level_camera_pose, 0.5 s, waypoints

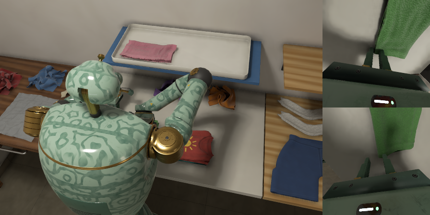R -108 1162 859, 3 99 12, 25 -13 96, 36. L -292 1201 1046, -5 97 -22, -23 -23 -95, 17. Base. Camera 1217, -3 74 67, 100 4 0
R473791465503599512525487596036 L427800512495597478477477405017 B500500500

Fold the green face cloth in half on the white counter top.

L426801510494596474477473406007
